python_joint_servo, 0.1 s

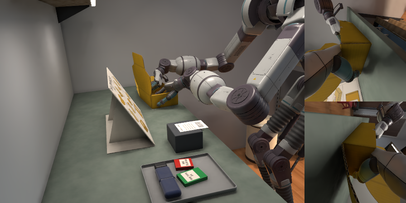R joints 37 44 -9 92 102 -54 -138, 755 -345 41, 86 22 -46, -26 97 -1, 0, tips 18 48 152, 35 65 154, 6 65 152. L joints 72 25 -79 111 -5 -61 1, 684 -114 34, 77 22 -60, -29 96 -2, 4, tips 25 -47 151, 30 -71 153, 6 -72 153. Torso joints 441. Base. Camera 751 1185 489, -2 -95 -32, -100 5 -8
right.servo_j([0.638, 0.767, -0.150, 1.613, 1.786, -0.934, -2.410])
right.gripper.move(0.000)
right.move_thumb(0.018, 0.048, 0.152)
right.move_index(0.035, 0.065, 0.154)
right.move_middle(0.006, 0.065, 0.152)
left.servo_j([1.252, 0.434, -1.377, 1.935, -0.092, -1.063, 0.022])
left.gripper.move(0.004)
left.move_thumb(0.025, -0.047, 0.151)
left.move_index(0.030, -0.071, 0.153)
left.move_middle(0.006, -0.072, 0.153)
torso.move(0.441)
base.move(0.000, 0.000, 0.000)

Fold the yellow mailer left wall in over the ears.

right.servo_j([0.623, 0.733, -0.126, 1.585, 1.824, -0.943, -2.510])
right.move_thumb(0.026, 0.079, 0.138)
right.move_index(0.029, 0.045, 0.144)
right.move_middle(0.006, 0.057, 0.149)
left.servo_j([1.226, 0.428, -1.407, 1.911, -0.233, -1.048, 0.034])
left.gripper.move(0.000)
left.move_thumb(0.024, -0.063, 0.146)
left.move_index(0.029, -0.061, 0.150)
left.move_middle(0.006, -0.068, 0.152)
torso.move(0.440)
